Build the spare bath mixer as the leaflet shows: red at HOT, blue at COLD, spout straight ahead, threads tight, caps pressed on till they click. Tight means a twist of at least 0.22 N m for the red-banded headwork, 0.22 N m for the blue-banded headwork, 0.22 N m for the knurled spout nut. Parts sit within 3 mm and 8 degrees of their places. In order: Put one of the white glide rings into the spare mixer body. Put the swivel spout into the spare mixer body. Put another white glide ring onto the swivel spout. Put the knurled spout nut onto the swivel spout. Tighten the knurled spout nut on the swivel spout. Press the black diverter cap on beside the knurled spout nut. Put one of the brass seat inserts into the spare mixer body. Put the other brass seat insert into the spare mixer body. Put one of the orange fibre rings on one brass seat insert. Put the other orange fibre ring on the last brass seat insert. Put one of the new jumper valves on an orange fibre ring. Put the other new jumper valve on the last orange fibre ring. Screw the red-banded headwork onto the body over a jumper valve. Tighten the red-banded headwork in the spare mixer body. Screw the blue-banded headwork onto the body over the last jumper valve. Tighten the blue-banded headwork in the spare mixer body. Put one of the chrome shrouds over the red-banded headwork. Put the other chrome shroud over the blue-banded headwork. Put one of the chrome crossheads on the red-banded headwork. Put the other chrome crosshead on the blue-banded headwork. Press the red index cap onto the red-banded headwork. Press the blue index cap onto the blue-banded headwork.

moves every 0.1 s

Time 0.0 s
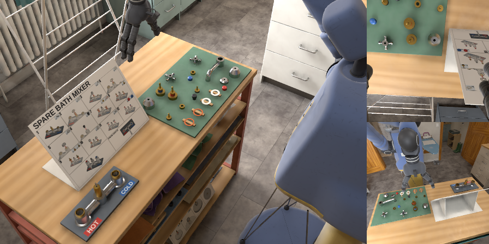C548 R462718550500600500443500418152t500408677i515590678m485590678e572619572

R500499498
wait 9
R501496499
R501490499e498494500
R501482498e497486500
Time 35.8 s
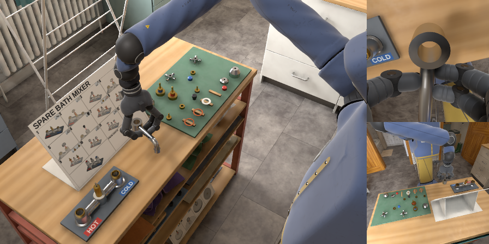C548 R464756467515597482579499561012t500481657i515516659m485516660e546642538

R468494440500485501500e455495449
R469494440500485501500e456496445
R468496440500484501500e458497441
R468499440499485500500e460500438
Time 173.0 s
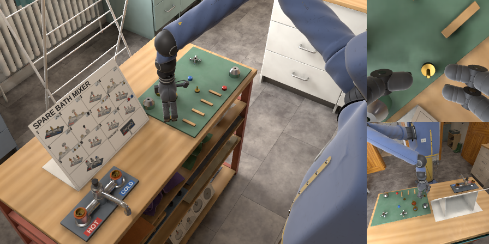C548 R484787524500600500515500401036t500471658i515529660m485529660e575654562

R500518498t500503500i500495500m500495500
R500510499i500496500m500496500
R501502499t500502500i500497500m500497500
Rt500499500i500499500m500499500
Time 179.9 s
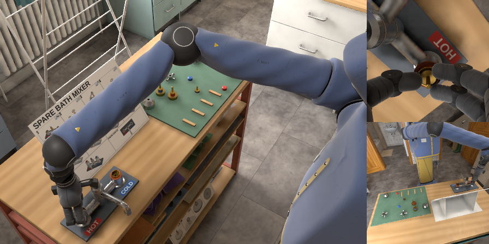C548 R414778407501600500515500401010t500481658i515514660m485514660e501658466

R501498499t500501500i500499500m500499500
Rt500499500i500501500m500501500
R501497500t500497500i500503500m500503500
Rt500495500i500505500m500505500
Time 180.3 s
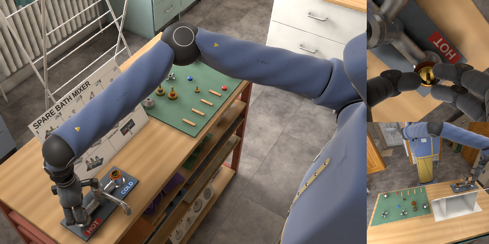C548 R414778407501600500514500401014t500479659i515516660m485515660e501658466

Rt500494500i500508500m500509500
R502493499t500496500i500507500
R502481500
R504469507
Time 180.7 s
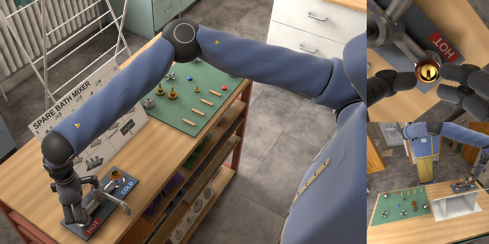C548 R415773407501600500514500401026t500475659i515523660m485523660e502656466

R509459520e511473517
R516458534e516470531
R522464547e520473544
R527476555e522480551
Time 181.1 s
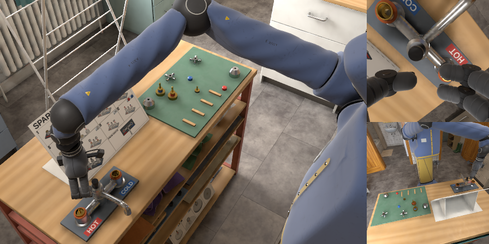C548 R422758423500600500515500401027t500474659i515523660m485523660e509643479

R529485559
R530491559
R531494559
R532497558e530493550
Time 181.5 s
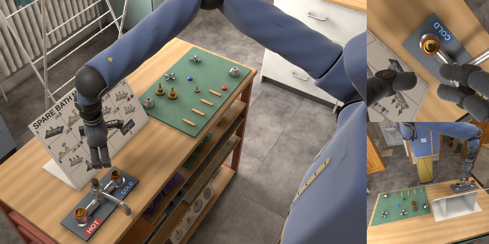C548 R434755448500600499515499401027t500474659i515523660m485523660e521638503

R533499557e531494547
R533501557e532497545
R533503556e533500544
R534504556e535501543
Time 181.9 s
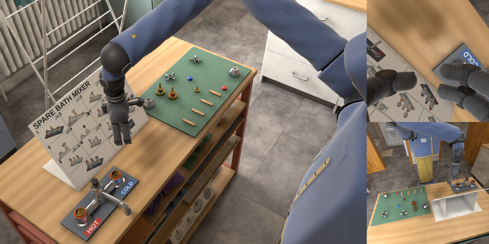C548 R448756472500600499515499401027t500474659i515523660m485523660e536635524

R534505555e536502541
R535506555e537504540
R535507554e538505538
R535507553e539506536
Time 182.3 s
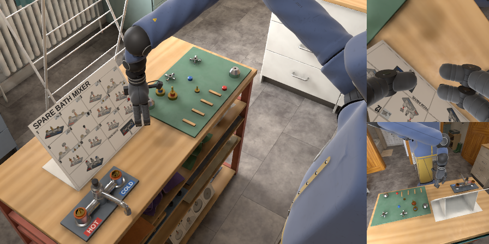C548 R463759496500600499515499401027t500474659i515523660m485523660e553636541

R536508554e540507534
R537509553e541507532
R537510553e542508530
R537511552e542509528
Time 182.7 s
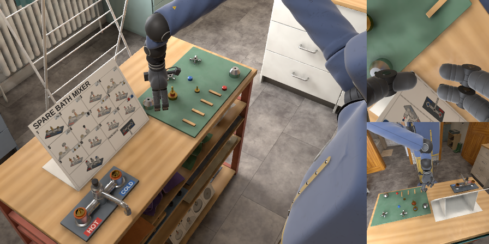C548 R479763519500600499515499401027t500474659i515523660m485523660e572638555

R538511552e543510527
R538512551501500500500e544511525
R538513550e543513523
R539515550e543514521
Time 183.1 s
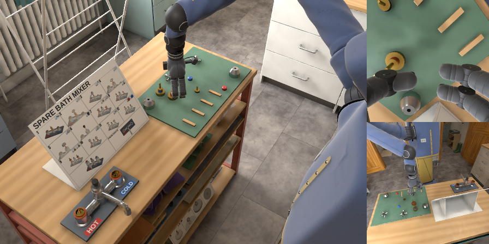C548 R495769541500600500515500401027t500474659i515523660m485523660e591642565

R539515549e542514519
R538518546e543523520
R536520542e541532520
R531521535
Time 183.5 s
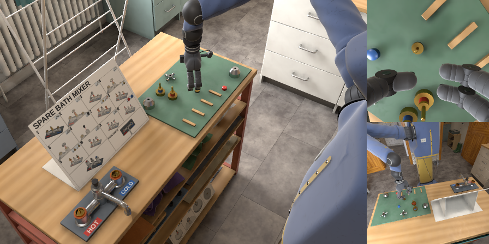C548 R511778560500600499515499401027t500474659i515523660m485523660e610651573

R521519522
R510513510
R503506502
hold
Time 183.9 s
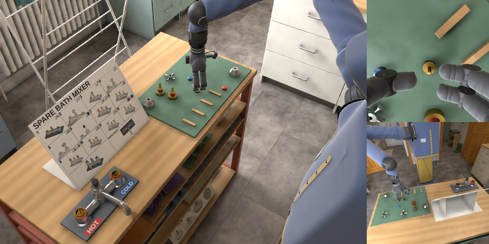C548 R515783565500600500515500401027t500474659i515523660m485523660e615656576

hold
hold
hold
hold
R500498497
